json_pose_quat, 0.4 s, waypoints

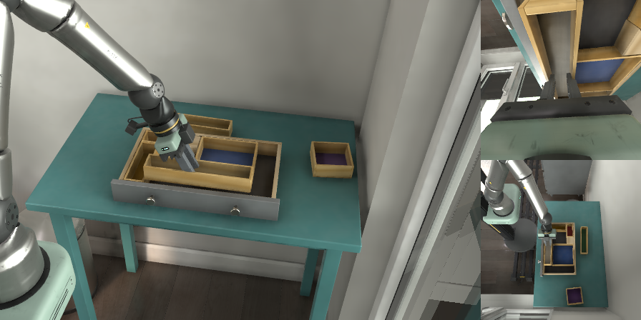R 388 -289 89, 1 -42 -91, 100 1 1, 22. Camera -508 -500 884, 76 8 -64, 14 -99 4
{"arm": {"position": [0.388, -0.289, 0.089], "rotation": [0.154, 0.689, 0.692, -0.150], "gripper": 0.022}}

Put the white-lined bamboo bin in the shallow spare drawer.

{"arm": {"position": [0.388, -0.288, 0.068], "rotation": [0.155, 0.686, 0.694, -0.154], "gripper": 0.029}}
